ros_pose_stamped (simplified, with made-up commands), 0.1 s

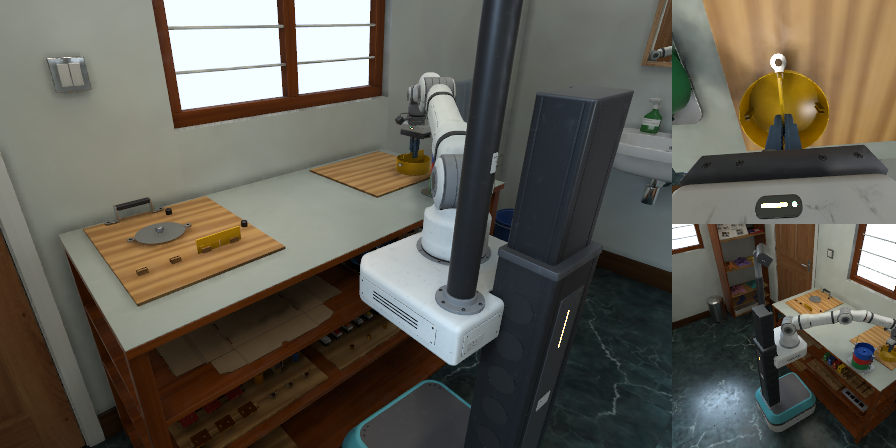R 640 -479 74, 0 0 -100, 100 6 0, 2. Base. Camera -453 713 541, 72 -54 -43, -60 -80 -1
pose: {position: {x: 0.6398, y: -0.4792, z: 0.0737}, orientation: {x: 0.684, y: 0.729, z: -0.001, w: 0.001}}
gripper: {position: 0.0024}
base: {forward: 0.0000, left: 0.0000, turn_left: 0.000}

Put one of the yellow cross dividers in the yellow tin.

pose: {position: {x: 0.6399, y: -0.4791, z: 0.0717}, orientation: {x: 0.684, y: 0.729, z: -0.001, w: 0.001}}
gripper: {position: 0.0000}
base: {forward: 0.0001, left: 0.0000, turn_left: 0.000}
